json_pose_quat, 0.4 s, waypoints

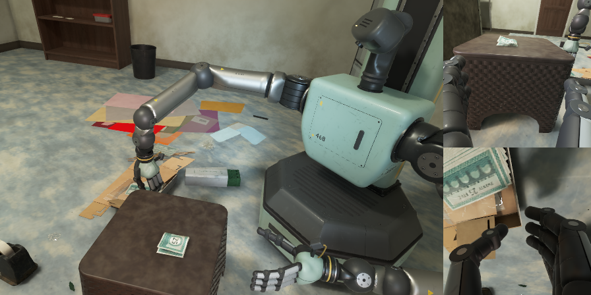R 562 -441 123, 0 1 -100, -48 88 1, 23, tips 0 -22 145, 23 19 147, 0 19 147, -23 19 147. L 475 83 267, 69 -72 -1, -72 -69 0, 126, tips 0 76 145, 23 -74 147, 0 -74 147, -23 -74 147. Camera 857 370 841, -53 -68 -51, -81 57 8
{"right": {"position": [0.562, -0.441, 0.123], "rotation": [0.000, -0.249, 0.968, 0.006], "gripper": 0.023, "thumb": [0.000, -0.022, 0.145], "index": [0.023, 0.019, 0.147], "middle": [0.000, 0.019, 0.147], "ring": [-0.023, 0.019, 0.147]}, "left": {"position": [0.475, 0.083, 0.267], "rotation": [0.277, 0.654, -0.277, 0.647], "gripper": 0.126, "thumb": [0.000, 0.076, 0.145], "index": [0.023, -0.074, 0.147], "middle": [0.000, -0.074, 0.147], "ring": [-0.023, -0.074, 0.147]}}

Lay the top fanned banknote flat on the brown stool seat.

{"right": {"position": [0.569, -0.462, 0.137], "rotation": [0.010, -0.012, 0.999, 0.028], "gripper": 0.059, "thumb": [0.000, -0.040, 0.145], "index": [0.023, 0.038, 0.147], "middle": [0.000, 0.038, 0.147], "ring": [-0.023, 0.038, 0.147]}}
